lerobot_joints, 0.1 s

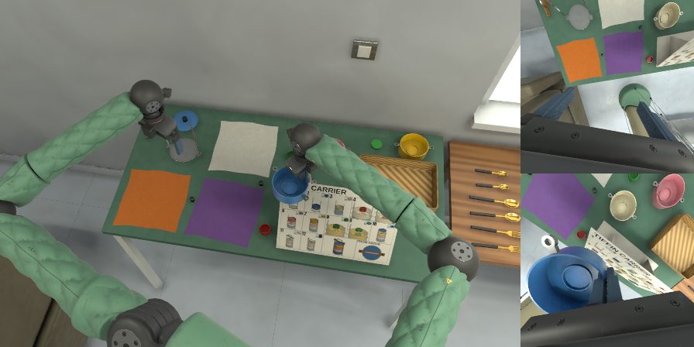R joints 84 5 -88 85 -97 91 7, 746 239 373, 0 0 -100, 96 -29 1, 3. L joints -50 87 64 118 94 -103 26, 547 613 524, 0 0 -100, 0 -100 0, 110. Torso joints 886. Base. Camera 65 -114 1672, 40 31 -86, 55 -83 -5
{"right_j1.pos": 84.1, "right_j2.pos": 5.2, "right_j3.pos": -87.8, "right_j4.pos": 85.2, "right_j5.pos": -96.7, "right_j6.pos": 90.9, "right_j7.pos": 6.6, "right_grip.pos": 3, "left_j1.pos": -50.5, "left_j2.pos": 86.7, "left_j3.pos": 64.3, "left_j4.pos": 118.4, "left_j5.pos": 94.3, "left_j6.pos": -102.9, "left_j7.pos": 26.1, "left_grip.pos": 100, "t1.pos": 886.4, "forward.pos": 0.0, "left.pos": 0.0, "turn_left.pos": 0.0}

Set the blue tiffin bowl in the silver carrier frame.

{"right_j1.pos": 84.1, "right_j2.pos": 4.6, "right_j3.pos": -87.7, "right_j4.pos": 84.9, "right_j5.pos": -96.6, "right_j6.pos": 90.9, "right_j7.pos": 6.4, "right_grip.pos": 0, "left_j1.pos": -50.5, "left_j2.pos": 86.7, "left_j3.pos": 64.3, "left_j4.pos": 118.5, "left_j5.pos": 94.3, "left_j6.pos": -102.9, "left_j7.pos": 26.2, "left_grip.pos": 100, "t1.pos": 886.4, "forward.pos": 0.0, "left.pos": 0.0, "turn_left.pos": 0.0}
